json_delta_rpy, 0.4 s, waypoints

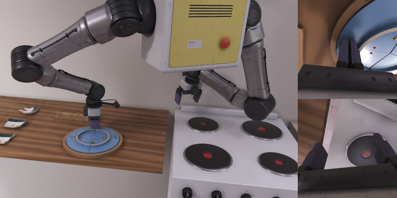R 293 -194 114, 21 3 -98, 1 -100 -3, 94. L 322 256 29, 0 -2 -100, -96 27 -1, 3. Base. Camera -875 561 678, 84 -39 -38, -41 -91 5

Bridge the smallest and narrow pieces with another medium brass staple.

{"right": {"position": {"x": -0.3, "y": -0.5, "z": 0.0}}, "left": {"position": {"x": -5.2, "y": 0.2, "z": -2.0}, "rotation": {"roll": -0.5, "pitch": 0.1, "yaw": -0.5}, "grip": 0.00}, "base": {"forward": -0.1, "left": -0.1, "turn_left": 0.0}}
